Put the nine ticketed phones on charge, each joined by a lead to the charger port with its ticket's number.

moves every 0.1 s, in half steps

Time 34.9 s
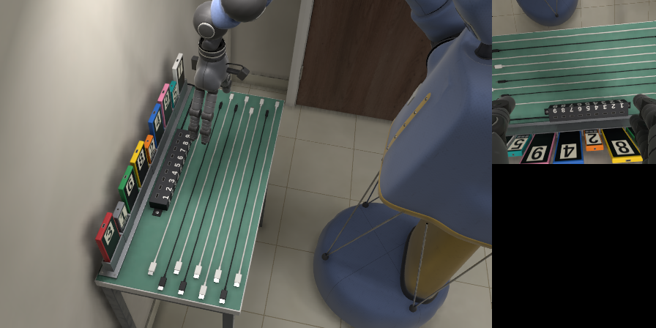C553 R485713455499600500467500406152t500408677i515590678m485590678e559611538

R502498498
R502498500
R503498504 B500501501
R501498508 B500501503
R501498510500502500500 B500502504
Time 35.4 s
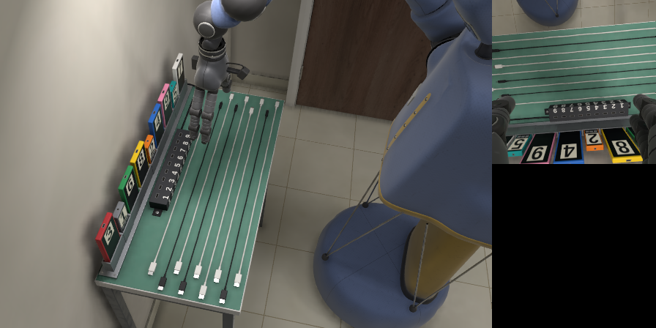C553 R485713455499600500467500405152t500408677i515590678m485590678e559611538

R502498516 B500502505
R501498520500504500500 B499503506
R501498524 B499503508
R502498528502504500500 B499504509
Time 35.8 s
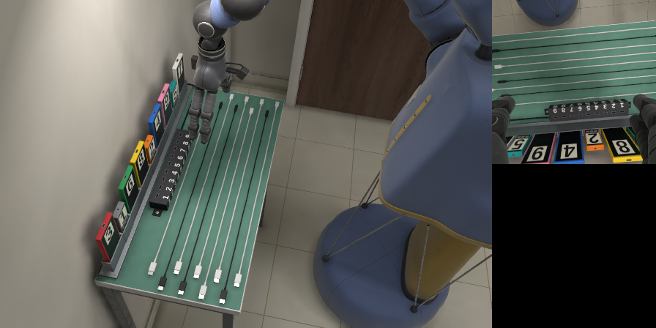C553 R485713455499600500467499406152t500408677i515590678m485590678e558612539

R502498532502504500500 B500504510
R503498536500504500500 B499505511
R501498540500506500500 B499506512
R502498542500506500500e508498533 B499506513
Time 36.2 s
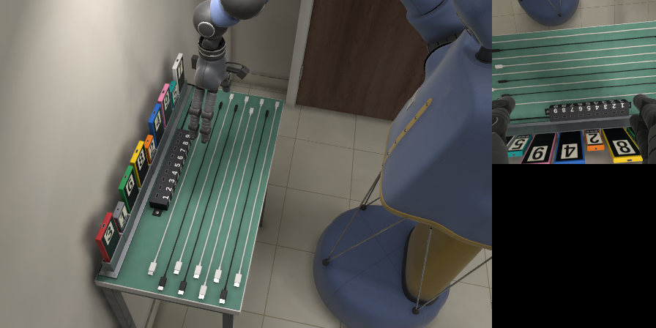C553 R485713456499600500467500406152t500408677i515590678m485590678e556612540

R502498544500506500500 B499506515
R502496548500506500500 B499507516
R503498554502506500500 B499508517
R501498556502508500500 B499508517
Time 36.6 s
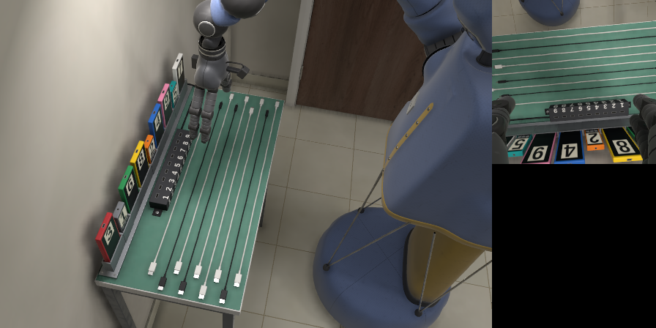C553 R485713456499600500467500406152t500408677i515590678m485590678e554611542

R502498558502508500500 B499508518
R504498562500508500500e513500551 B498509519
R503498566500508500500 B498509521
R503496566500508500500 B498509522
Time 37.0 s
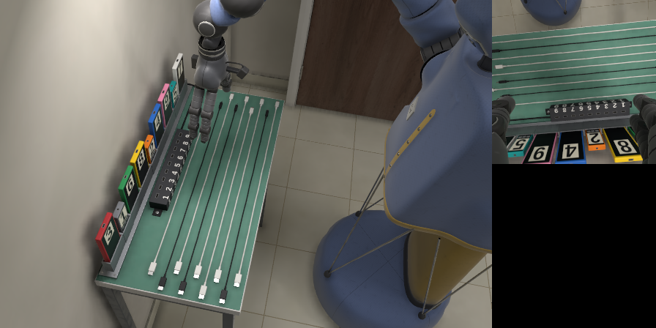C553 R485713456499600500467499406152t500408677i515590678m485590678e552611543

R503496568502508500500 B499510522
R501498572502510500500 B499510522
R504498574502510500500e518502558 B498510523
R504498578500510500500e522500560 B498511524
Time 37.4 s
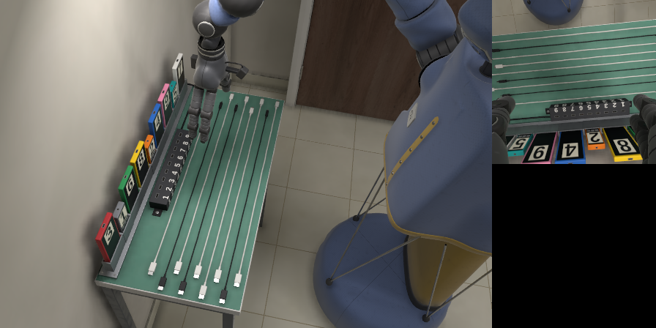C553 R485713456499600500466500406152t500408677i515590678m485590678e550612545

R506496580500510500500 B498511524
R502498578502510500500 B498511525
R503500580502510500500 B498511525
R503498580502510500500e522506564 B498511525
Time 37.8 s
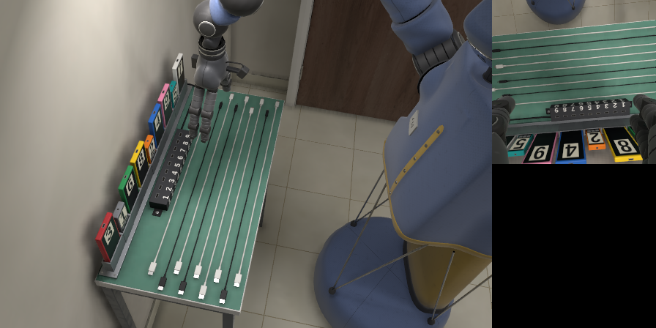C553 R485713456499600500466500406152t500408677i515590678m485590678e548613546

R505496582502510500500e524504563 B498511525
R505496584502510500500e525506565 B498512526
R503496584500510500500e525508567 B498512527
R503498584500510500500 B498512527
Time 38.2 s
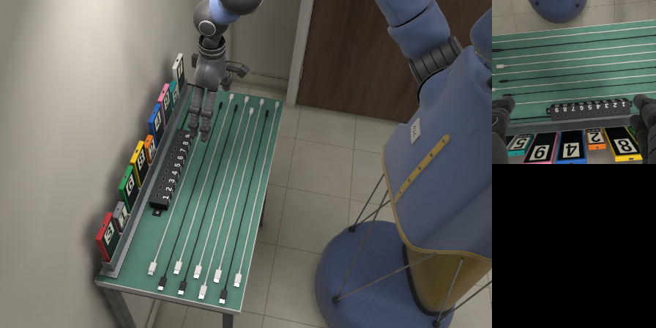C553 R485713456499600500467499406152t500408677i515590678m485590678e546613547

R503496586502512500500 B498512526
R505498584502512500500 B498512526
R505496582502510500500e528510563 B498511526
R505496582502510500500e530508561 B498511526
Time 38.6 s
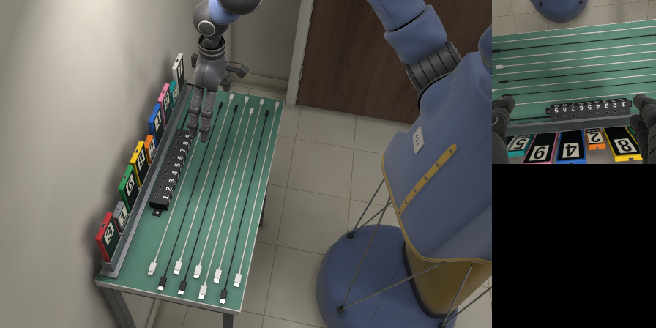C553 R485713456499600500466499406152t500408677i515590678m485590678e545616548

R505496584502510500500e528510563 B499511526
R504498580502510500500e526516563 B499511525
R503498580502510500500e526516561 B498511525
R504498580502510500500e526518561 B498512525
